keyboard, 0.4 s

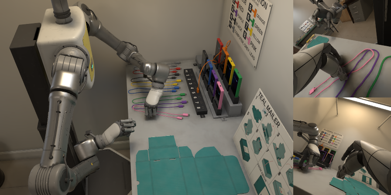R -97 929 877, 79 44 43, 47 -88 6, 9, tips 17 32 122, 18 69 124, 7 47 80, -11 44 71. L -20 1023 1063, 0 100 0, 39 0 92, 6, tips 17 -34 121, 19 -65 122, 7 -47 80, -11 -44 71. Base. Camera 1025, -3 65 76, 100 4 0

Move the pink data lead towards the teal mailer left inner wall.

L> x6 thumb 4 -35 -17 index 7 32 -21 middle 0 0 -5 ring 0 0 -4
